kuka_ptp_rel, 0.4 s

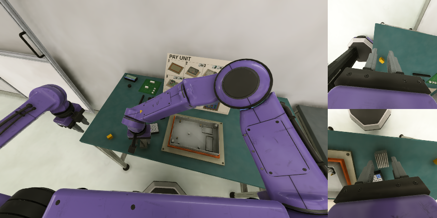R joints 118 -15 55 94 107 59 -113, 352 120 48, 0 0 -100, -9 100 0, 50. L joints 152 101 29 124 -58 -118 -32, 381 400 118, 0 0 -100, 98 -18 0, 31. Torso joints 787. Base. Camera 123 4 634, 59 3 -81, 5 -100 0

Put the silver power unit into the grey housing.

R: PTP_REL {A1 -3.96, A2 0.58, A3 0.52, A4 -1.01, A5 -5.12, A6 1.70, A7 1.29}
L: PTP_REL {A1 -0.08, A2 0.28, A3 0.23, A4 0.11, A5 0.05, A6 -0.31, A7 0.10}
